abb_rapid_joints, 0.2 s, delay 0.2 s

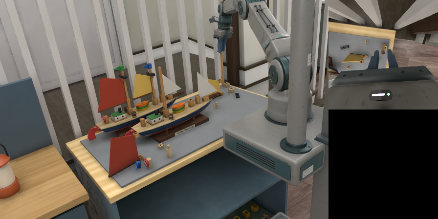R joints 27 57 1 47 8 67 -41, 718 -298 228, 20 5 -98, 20 -98 -1, 22. Torso joints 569. Base. Camera -566 868 703, 78 -46 -42, -55 -82 -13
MoveAbsJ [26.9,56.8,0.7,47.2,7.5,67.2,-40.5], vmax, fine, tool0;
g_MoveTo 22.3;
Set_torso [568.9];
Set_base [0.0,0.0,0.0];

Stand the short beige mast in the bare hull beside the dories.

MoveAbsJ [27.0,58.2,0.9,49.8,7.6,63.3,-41.1], vmax, fine, tool0;
